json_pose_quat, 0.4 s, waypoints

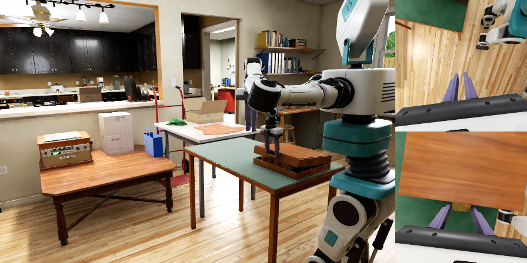R 495 -19 109, -1 -12 -99, -100 6 0, 60. L 298 371 348, 1 1 -100, -96 -29 -1, 16. Base. Camera -475 1185 578, 80 -56 -21, -57 -82 -2
{"right": {"position": [0.495, -0.019, 0.109], "rotation": [0.043, 0.683, -0.728, 0.040], "gripper": 0.060}, "left": {"position": [0.298, 0.371, 0.348], "rotation": [0.005, -0.803, 0.596, -0.001], "gripper": 0.016}, "base": [0.000, 0.000, 0.000]}

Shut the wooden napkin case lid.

{"right": {"position": [0.495, -0.014, 0.087], "rotation": [0.067, 0.682, -0.726, 0.060], "gripper": 0.054}, "left": {"position": [0.298, 0.370, 0.348], "rotation": [0.005, -0.803, 0.596, 0.000]}, "base": [-0.001, 0.000, 0.000]}
